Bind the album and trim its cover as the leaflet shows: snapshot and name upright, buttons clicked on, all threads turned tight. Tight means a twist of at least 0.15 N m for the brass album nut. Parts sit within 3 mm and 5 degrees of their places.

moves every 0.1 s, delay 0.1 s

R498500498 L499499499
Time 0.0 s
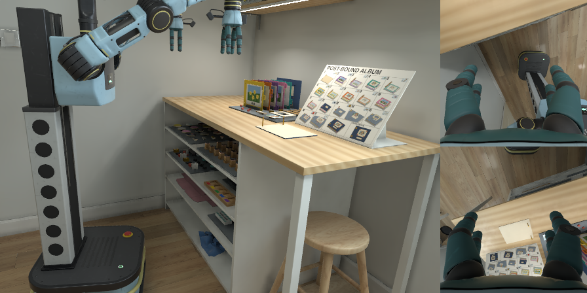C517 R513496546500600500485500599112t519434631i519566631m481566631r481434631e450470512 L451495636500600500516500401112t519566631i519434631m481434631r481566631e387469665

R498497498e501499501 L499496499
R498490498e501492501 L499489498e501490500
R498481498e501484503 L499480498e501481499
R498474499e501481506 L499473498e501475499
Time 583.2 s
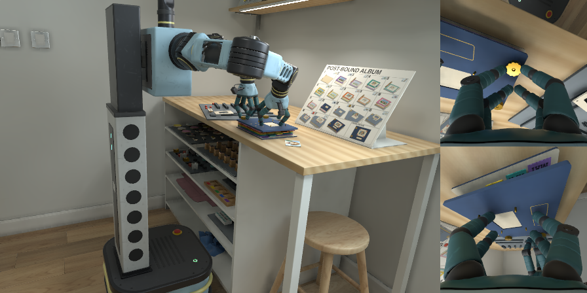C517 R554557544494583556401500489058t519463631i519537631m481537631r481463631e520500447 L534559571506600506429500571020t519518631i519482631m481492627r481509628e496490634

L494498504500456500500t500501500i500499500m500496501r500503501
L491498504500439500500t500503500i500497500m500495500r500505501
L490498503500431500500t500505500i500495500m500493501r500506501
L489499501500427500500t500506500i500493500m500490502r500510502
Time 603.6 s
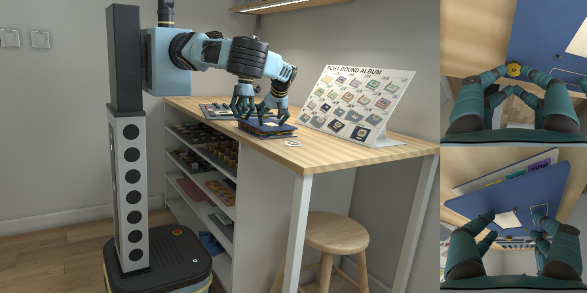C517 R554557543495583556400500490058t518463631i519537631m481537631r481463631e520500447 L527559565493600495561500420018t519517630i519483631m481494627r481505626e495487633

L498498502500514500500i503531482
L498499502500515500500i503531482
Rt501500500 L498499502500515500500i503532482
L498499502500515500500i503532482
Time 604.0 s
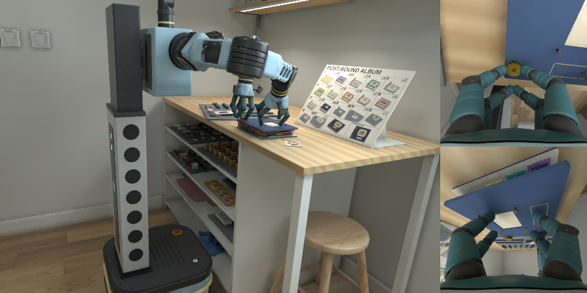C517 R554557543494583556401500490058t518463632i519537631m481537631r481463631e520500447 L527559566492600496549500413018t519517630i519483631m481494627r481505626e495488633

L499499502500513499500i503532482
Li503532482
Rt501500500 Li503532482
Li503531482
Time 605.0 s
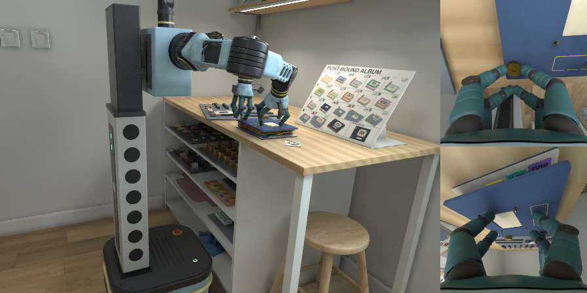C517 R554557543494583555401500489058t519463631i519537631m481537631r481463631e520500447 L527559567492600497535500406018t518517630i519483631m481494627r481505626e495488634

L499498502500511500500i503531482
L499498502500513500500i503531482
L499499502500514500500i503531482
Rt500500501 L499499502500514500500i503532482
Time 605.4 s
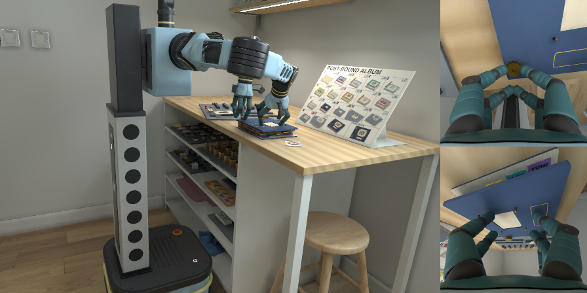C517 R554558543494583555401499490058t519463630i519537631m481537631r481463631e520500447 L527559567491600498525500403018t518517630i519483631m481494627r481505626e495489634

L499498502500514499500i503532482
L499498502500515499500i503532482
L499498502500513499500i503532482
Li503532482
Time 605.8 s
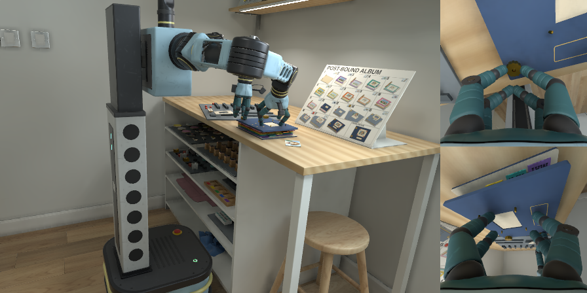C517 R554558543494583555401500490058t519463631i519537631m481537631r481463631e520500447 L527559568491600499508500400018t518517630i519483631m481494627r481505626e495489634

Li503532482
Li503532482
Li504532482
Li504532482
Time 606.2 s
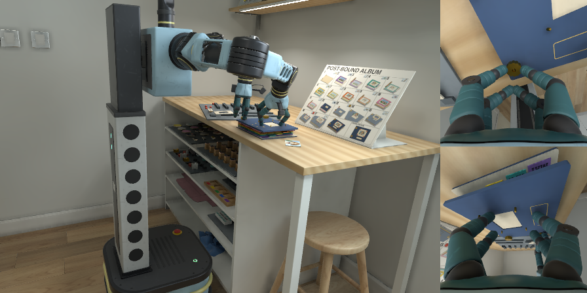C517 R554558543494583555401500490058t518463631i519537631m481537631r481463631e520500447 L527559568491600500505500400018t518517630i519483631m481494627r481505626e495489634

Li504532482
L499499501500503500500i504531482
L499499501500507500500i504531482
L499499502500511500500i504531482
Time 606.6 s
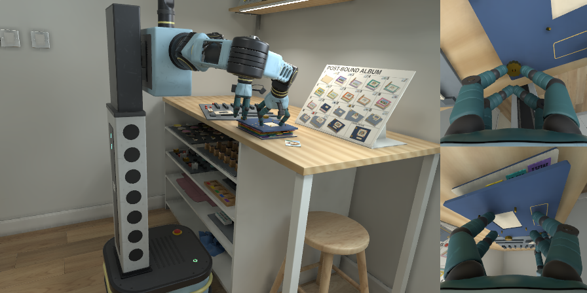C517 R554558543494583555401500490058t518463631i519537631m481537631r481463631e520500447 L527559568491600500502500400018t518517630i519483631m481494627r481505626e495489634

L499498502499513500500i504532482
L500498503499514500500i504532482
L500498503500514500500i504532482
Rt501500501 L500499503500514499500i504532482
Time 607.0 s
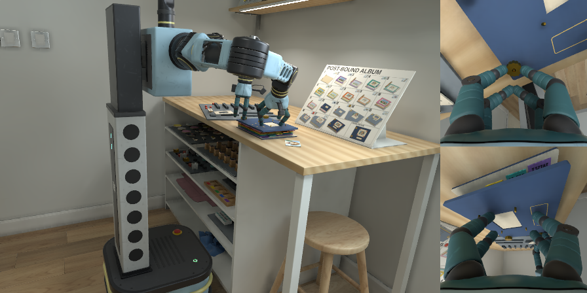C517 R554558543494583555401500490058t518463631i519537631m481537631r481463631e520500447 L527559569491600501489500401018t518517630i519483631m481494627r481505626e495490634

L500499502500514499500i504531482
L499499502500512499500i504531482
Rt501501500 L499498502500508500500i504531482
L499498501i504532482
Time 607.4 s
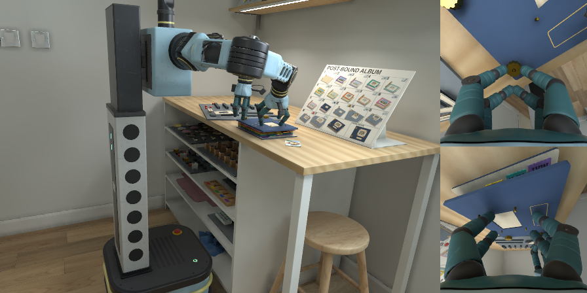C517 R554557543494583556401500490058t519463632i519537631m481537631r481463631e520500447 L527559569492600502476500403018t518517630i519483631m481494627r481505626e495490634

Li504531482
Li504531482
Li504531482
Li504531482
Ri500499500 L500499501500503499500i504531482
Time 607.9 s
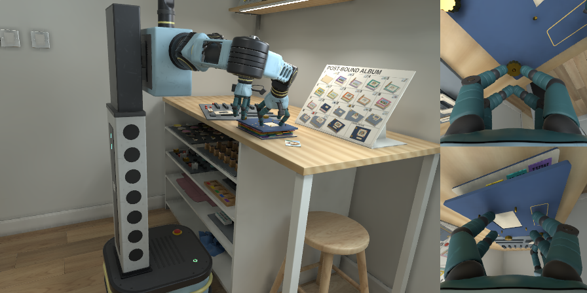C517 R554557543494583556401500490058t519463631i519537631m481537631r481463631e520500447 L527559569491600502473500404018t518518630i519483631m481494627r481505626e496490634

L500499501500507499500i504531482
L500499502500511500500i504531482
Rt500500499 L500498502499513500500i504531482
L500498502499514500500i504531482
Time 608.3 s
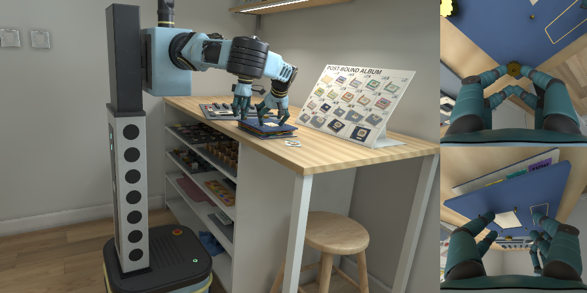C517 R554558544495583556401500490058t519463631i519537631m481537631r481463631e520500447 L527559570492600503465500407018t518518630i519483631m481494627r481505626e496490634

L500498502500514500500i504532482
L500499502500514500500i504532482
Rt500500501i500500501 L500499502500514499500i504532482
L500499502500512499500i504532482e499496501
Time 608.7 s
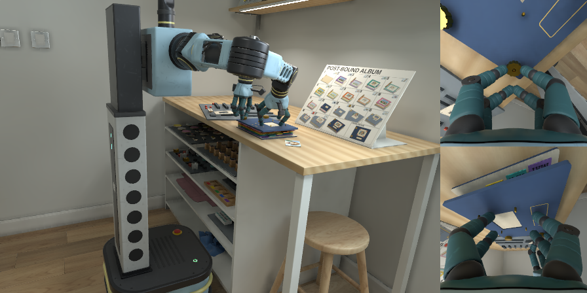C517 R554558544494583556401500490058t519463630i519537631m481537631r481463631e520500447 L527559570492600504453500412018t518518630i519483631m481494627r481505626e496490634

Li504532482
Li504532482
L500498501500502500500i504531482
Li504531482
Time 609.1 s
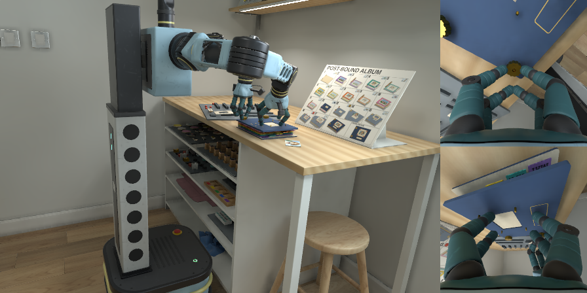C517 R554558543494583556401500490058t518463631i519537631m481537631r481463631e520500447 L527560571493600505445500416018t518518630i519483631m481494627r481505626e495489634

Li504531482
Rt501500500 Li504531482
L499499500499503500500i504532482
L500499501499507500500i504532482
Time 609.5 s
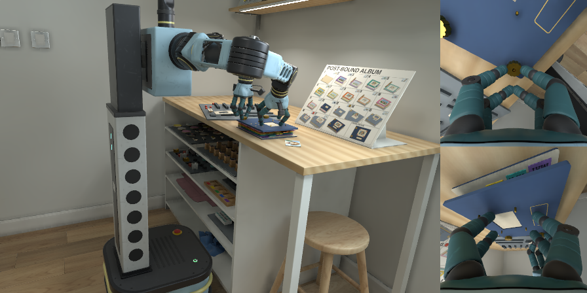C517 R554557543494583556401500490058t519463631i519537631m481537631r481463631e520500447 L527559571493600505445500417018t518518630i519483631m481494627r481505626e496489634

L500498501499511500500i504532482
L500498502500513500500i504532482
L501499502500514500500i504532482
L501499502500514499500i504532482
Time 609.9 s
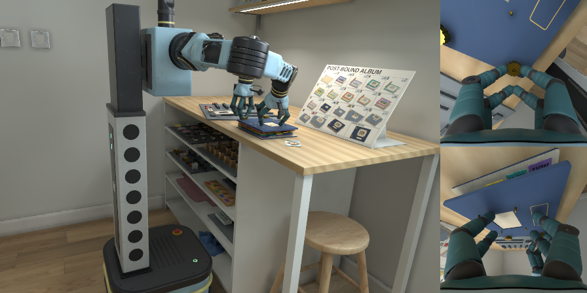C517 R554557544494583556401500490058t519463631i519537631m481537631r481463631e520500447 L528559571493600505436500423018t518518630i519483631m481494627r481505626e495490634

L501499502500515499500i504531482
L501498502500515500500i504531482
L501498501500512500500i504532482
Rt500500501i500501501 L500499501499508500500i504532482
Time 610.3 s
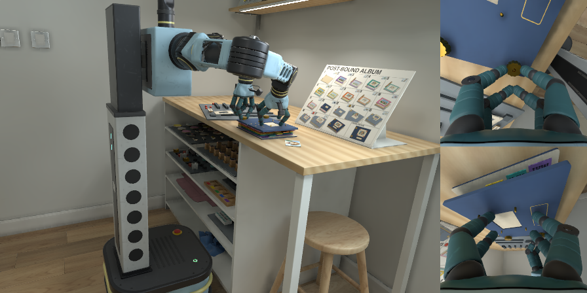C517 R554557543494583556401500490058t519463631i519537631m481537631r481463631e520500447 L528559572494600507425500434018t518518630i519483631m481494627r481505626e496490634

Li504532482
Li504531482
L499498500500501500500i504531482
Li504532482
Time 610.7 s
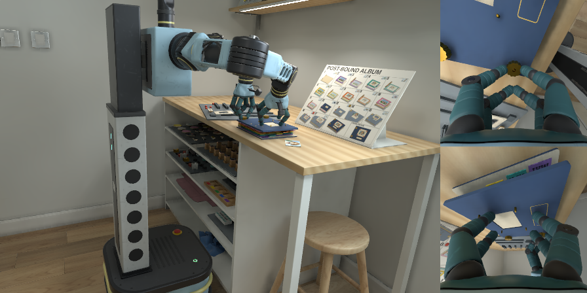C517 R554557543495583556401500490058t519463631i519537631m481537631r481463631e520500447 L528560572494600506422500437018t518518630i519483631m481494627r481505626e495490634

Rt500499500 Li504532482
L500499500500503500500i504532482
L500499501500507500500i504532482
L501499501499511500500i504532482
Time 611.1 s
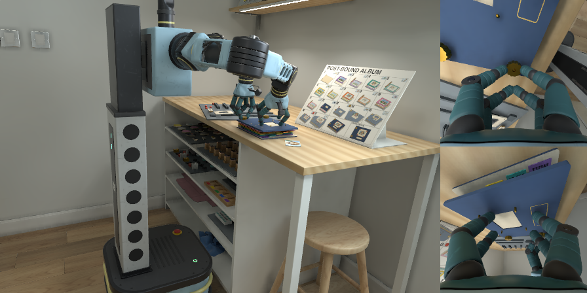C517 R554557543494583555401500490058t518463631i519537631m481537631r481463631e520500447 L529559572494600507421500438018t518518630i519483631m481494627r481505626e496490634

L501498501499513499500i504531482
L501498501499515499500i504531482
L501499501500515500500i504531482
Rt501499500 L501499501500515500500i504532482
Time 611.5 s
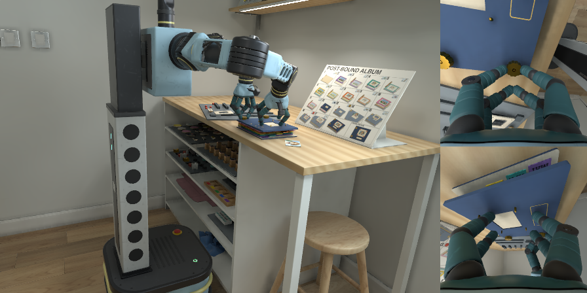C517 R554557543494583555401500490058t518463631i519537631m481537631r481463631e520500447 L529559572496600507414500450018t518518630i519483631m481494627r481505626e495490634

L501499501500515500500i504531482
Ri500501500 L501498501500513500500i504531482
Li504531482
Li504532481r500482489
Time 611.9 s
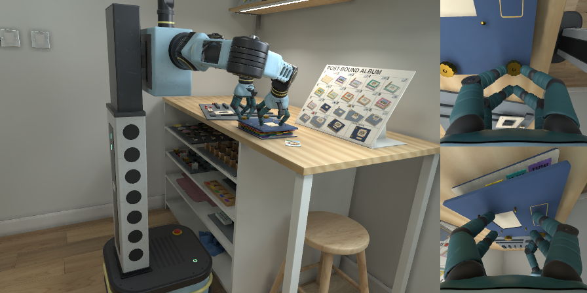C517 R554557543494583555401500490058t519463631i519537631m481537631r481463631e520500447 L529559573497600508407500463018t518517630i519483630m481494627r481505626e496490634

Li504532482
Li504531482r500483489
Li504531482
Li504531482
Ri500502501 L500499499499502499500i504531482
L501499499499507499500i504531482
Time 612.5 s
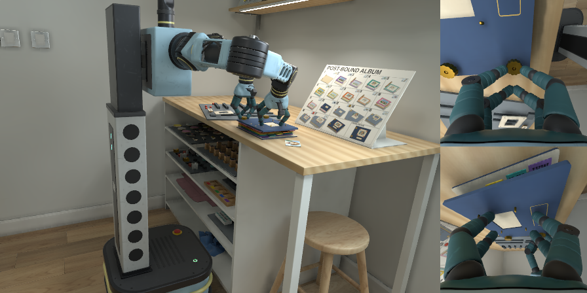C517 R554557543495583555401500489058t519463631i519537631m481537631r481463631e520500447 L530559573497600509406500465018t518517630i519484630m481494627r481505626e496490634

L502499499499511500500i504531482
L502499499499513500500i504531482
Rt500499500 L502499499499514500500i504531482
L502499499500514500500i504531482
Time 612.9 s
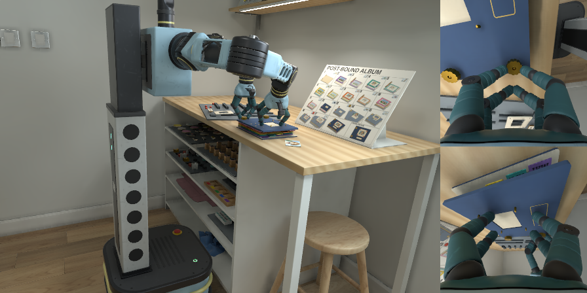C517 R554557543494583555401500489058t519463631i519537631m481537631r481463631e520500447 L530559573498600508403500477018t518517630i519483630m481494627r481505626e495490634

L502499499500514499500i504531482
L502499499500515499500i504531482
Rt500500501 L501499500500512500500i504531482
L501499500500508500500i504531482
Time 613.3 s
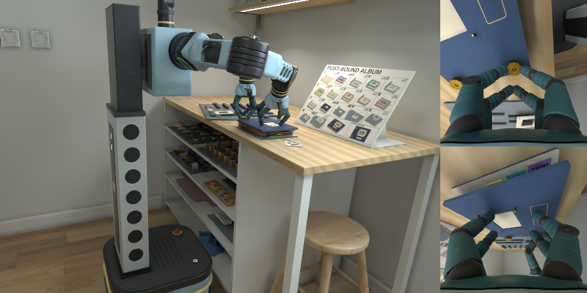C517 R554557543494583555401500490058t519463631i519537631m481537631r481463631e520500447 L531559573499600509400500492018t518518630i519483630m481494627r481505626e496490634

Li504531482
Ri500502501 Li504531482
Li504531482
Li504531482
Li504531482
Rt500500499 Lt500490497i502517493m500510495r500491495
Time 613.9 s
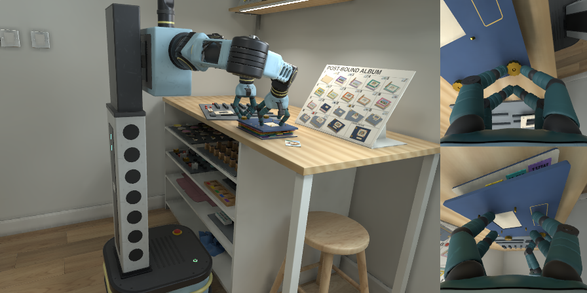C517 R554557543495583555401500490058t518463631i519537631m481537631r481463631e520500447 L531559573500600509400500495018t518518630i519484630m481494627r481505626e496490634

Lt500499500i500499500m500501500r500501500
Ri500503501 Lt500502500i500498500m500498500r500502500
Lt500504500i500496500m500496500r500503500
Lt500506500i500494500m500489502r500510502
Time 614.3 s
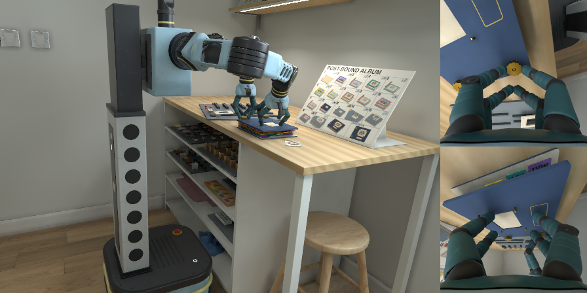C517 R554557543494583555401499490058t518463631i519537631m481537631r481463631e520500447 L531559573500600509400500495023t518520631i519481631m481493627r481507627e496490634

Rt500500501 Lt500506500m500487503r500513503
Lt500502500m500488503r500513503
Lm500492502r500509502
Rt501500500 L498499500499491500500m500495501
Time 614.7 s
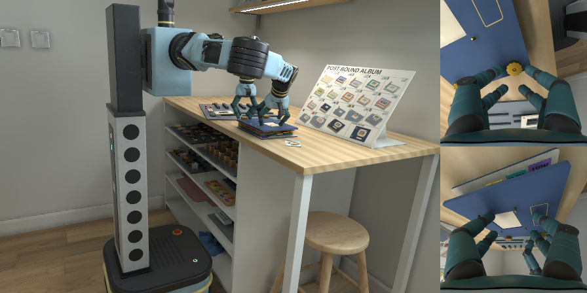C517 R554557543494583555401500490058t518463631i519537631m481537631r481463631e520500447 L531559573500600509400500496033t518526631i519476631m481481630r481518629e496490634

L496498500499475500500m500497501r500503501
L494499499500461500500r500502501
L493500498500452500500m500498500
L494501497500457500500m500499500
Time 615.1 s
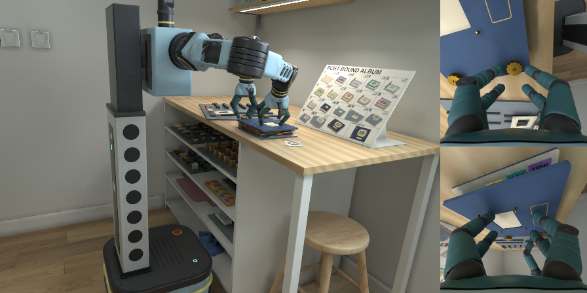C517 R554557543494583555401500489058t519463631i519537631m481537631r481463631e520500447 L530559572497600508405500469033t518525631i519476631m481476631r481524631e496490634

Ri500502501 L496501498500471500500r500501500
hold
hold
Rt500499501
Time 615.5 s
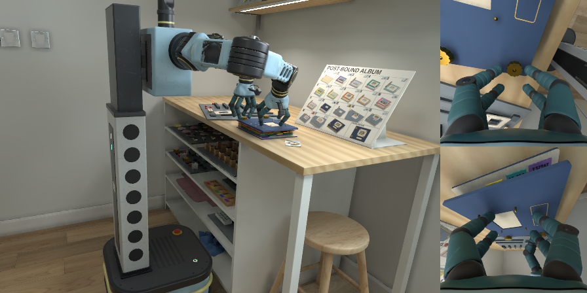C517 R554557543494583555401500489058t519463631i519537631m481537631r481463631e520500447 L529559572495600507419500441033t518525631i519476631m481476631r481524631e496490634

hold
hold
L499500501
Ri500502500 L498500501
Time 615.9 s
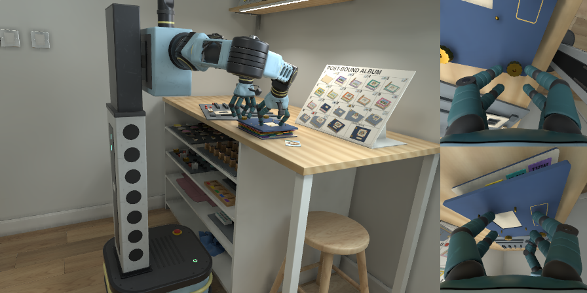C517 R554557543494583555401500490058t519463631i519537631m481537631r481463631e520500447 L529559572495600507420500440033t518525631i519476631m481476631r481525631e496490634

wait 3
Rt500499500
hold
hold
L499501501
hold
hold
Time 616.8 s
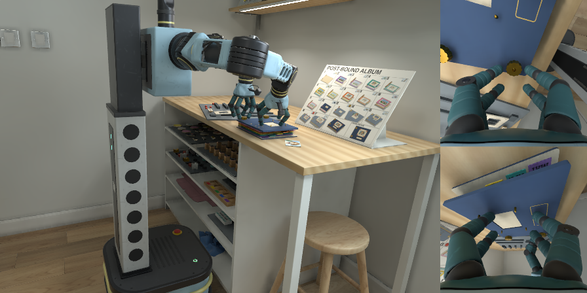C517 R554557543495583556400500490058t518463631i519537631m481537631r481463631e520500447 L529559572495600507420500440033t518525631i519476631m481476631r481525631e495490634

Rt501500500 L499500500
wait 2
L499499500
Ri500501501 L499499500501500501500
hold
L500499500
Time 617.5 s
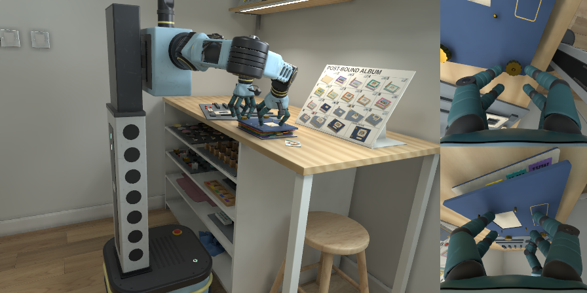C517 R554557543494583556401500490058t519463631i519537631m481537631r481463631e520500447 L528559572494600507420500440033t518525631i519476631m481476631r481525631e496490634

L500499500500500500500
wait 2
Lt500495500i500505500m500506500r500494500
Lt500497500i500504499m500504499r500496499
Lt500489497i500518494m500518494r500482494
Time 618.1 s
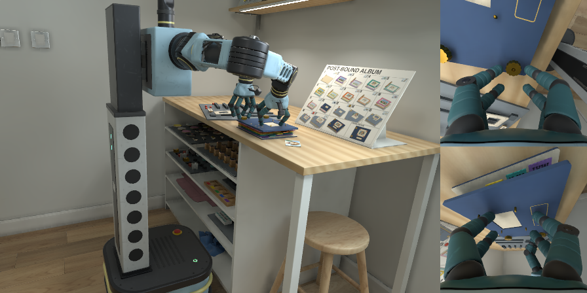C517 R554557543494583556401500490058t519463631i519537631m481537631r481463631e520500447 L528559572494600507420500440028t518522631i519478631m481478631r481522631e496490634

Lt500496500i500504500m500504500r500496500
Lt500500501i500497501m500502501r500498501
Li500500501r500503502
Lt500488495i500519492m500516493r500484493
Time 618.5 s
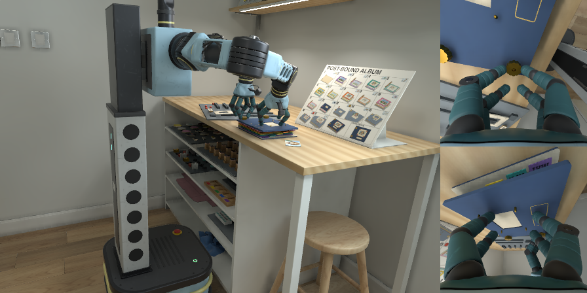C517 R554557543494583556401500490058t519463631i519537631m481537631r481463631e520500447 L528559572494600507420500440022t518519631i519481630m481485630r481515630e496490634

Lt500476489i500536481m500532481r500467481
Lt500472485i500541474m500536475r500464475
Lt500474487i500539476m500527481r500473481
Ri500501501 L499502501500501500500t500476489i500537477m500526483r500475483
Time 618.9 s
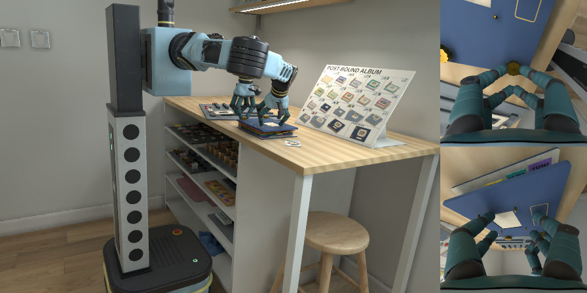C517 R554557543494583556401500489058t519463631i519537631m481537631r481463631e520500447 L529558572495600507420500440005t518511627i519490628m481495626r481505626e496490634

L500504501500505500500t500483492i500528483m500523485r500477485
L500504502500509500500t500485493i500525485m500521487r500479487
Ri500501501 L501504502500512500500t500487494i500523487m500518489r500482489
L501504502500513500500t500488495i500521489m500516491r500484491
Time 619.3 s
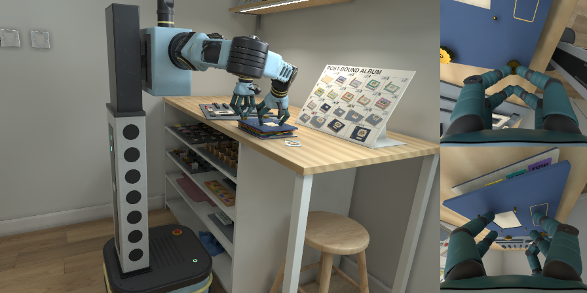C517 R554557543494583556401500490058t519463631i519537631m481537631r481463631e520500447 L529558572495600507417500444006t519511628i519489628m481495627r481505626e495490634

L501504502500514500500t500489496i500519491m500515492r500485492
L501504502500515500500t500490496m500514492r500486492
L502504502501515500500i500518492m500513493r500486493
L502504501501515500500t499491497i500517492r500487494
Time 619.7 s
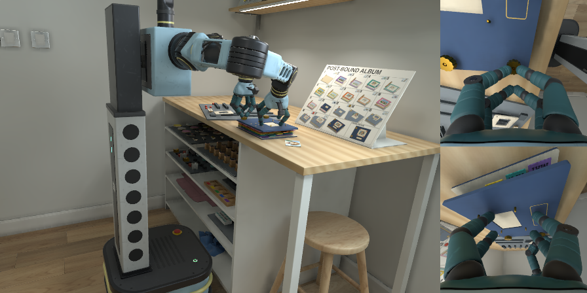C517 R554557543494583556401500490058t519463631i519537631m481537631r481463631e520500447 L529558572497600507411500455006t520511628i519489628m481495627r481506627e495490635

Li500516492m500512494r500488494
Rt499500500i500501500 Lt499492497i500515493m500511494r500489494
Li500514494m500510495r500490495
Lt499493498i500513494
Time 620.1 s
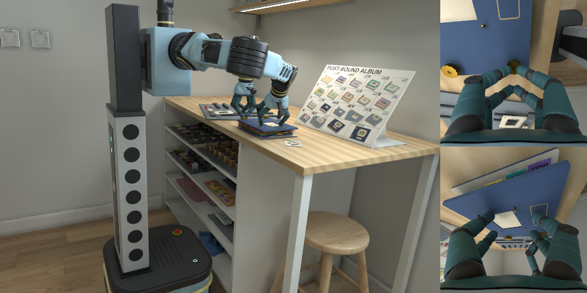C517 R554557543494583556401500490058t518463631i519537631m481537631r481463631e520500447 L530558572498600507406500466006t519512628i519489628m481495627r481506627e495490635

Lm500509495r500491495
Rt501501500
L500505501501502500500t499494498i500512495m500509496r500491496
L500505501501506500500m500508496r500492496
L501505501501510500500
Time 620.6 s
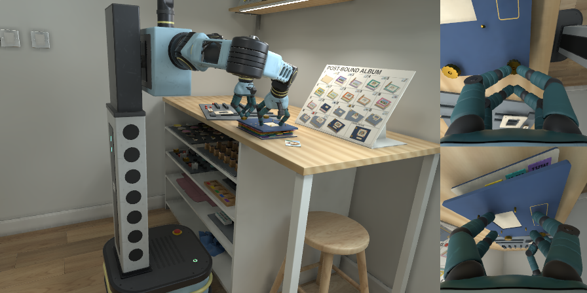C517 R554557543494583556401500490058t518463631i519537631m481537631r481463631e520500447 L530558572498600507405500467007t519512628i519489629m481494627r481506627e495490635

L501505501501513500500
Ri500500501 L502505501501514501500
L502505501501515501500
L501505501501515500500
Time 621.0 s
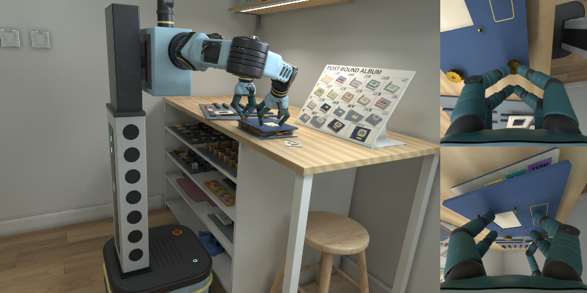C517 R554557543494583556401500489058t518463631i519537631m481537631r481463631e520500447 L530558572499600508403500478007t519512628i519489629m481494627r481506627e495490634

L501505501501515500500t499492497i500513494m500509495r500491495
Rt501501500 L501505501501514500500
L501505501501511500500
hold
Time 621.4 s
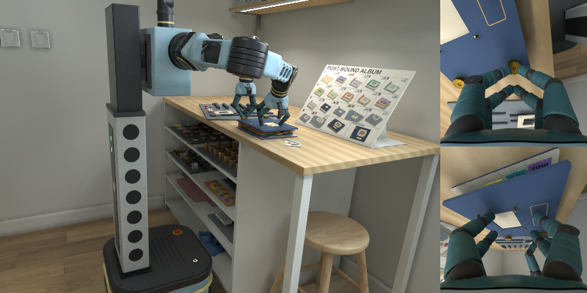C517 R554557543494583556401500489058t518463631i519537631m481537631r481463631e520500447 L531558573500600508400500493007t519513628i519489629m481494627r481506627e495490634

Ri500500501
Li500514493m500510495r500490495
hold
hold
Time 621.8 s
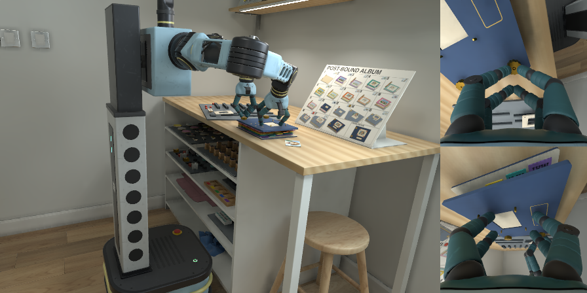C517 R554557543494583556401500489058t519463631i519537631m481537631r481463631e520500447 L531558573500600508400500498008t519513628i519489629m481494627r481506627e495491635

hold
Rt501500501 L500505501501505500500t499491497i500515493m500511494r500489494
L501505501501510500500
Ri500500501 L501505501501513500500
L502505501501515500500
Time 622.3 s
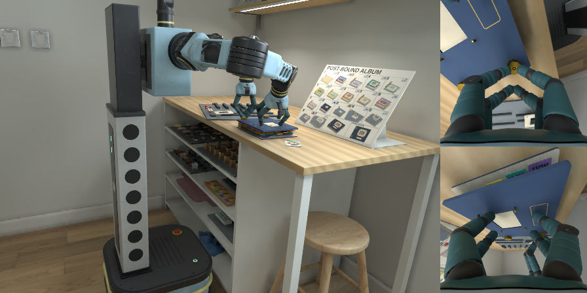C517 R554557543494583556401500489058t519463631i519537631m481537631r481463631e520500447 L531558573501600508400500503008t520513628i519488629m481494627r481506627e495491635

L502505501501515500500
Ri500500501 L502505501501515500500
L502505501501515500500
Rt501501500 L502506501501515500500
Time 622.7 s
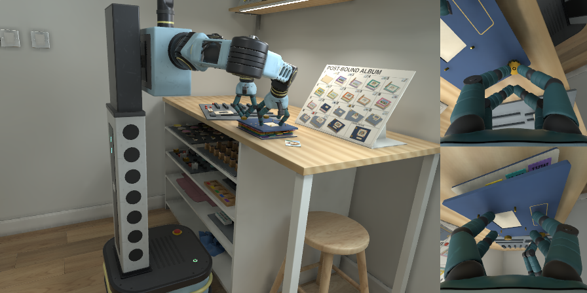C517 R554557543494583556401500489058t519463632i519537631m481537631r481463631e520500447 L532558572502600508402501518008t520513628i519489629m481494627r481506627e495491635

L501506501501511500500
Rt501501499 L501506501501507500500
L500506501
hold
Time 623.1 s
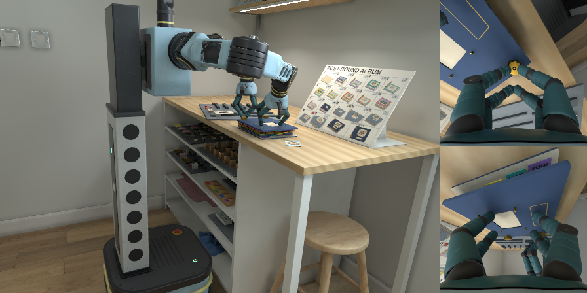C517 R554557543494583556401500489058t519463631i519537631m481537631r481463631e520500447 L533558572503600507404500528008t520513628i519489628m481494627r481506627e495491635

hold
Lt499491497i500514494m500510495r500490495
Lt499496499i500508497m500504498r500496498
Lt499505501i500496501m500491502r500509502
Rt500500501 Lt499511503i500488503m500482504r500517504
Lt499512503i500486503m500483504r500517504
Ri500501500 Lt499514503i500483503m500488502
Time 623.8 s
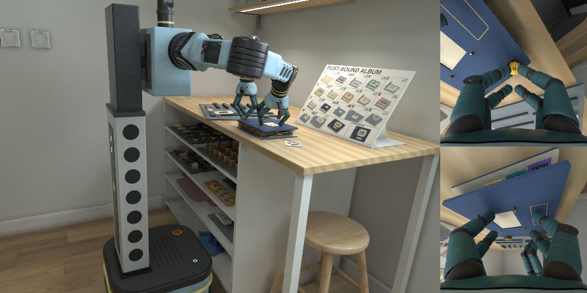C517 R554557543494583556401500489058t519463631i519537631m481537631r481463631e520500447 L533558572503600507404500529009t520513628i519488628m481488629r481512629e495491634

Ri500500499 Lt499516504i500491502
Ri500500499 Lt498517504i500498500
Ri500499500 Lt498519505
Rt500499500 Lt499518504
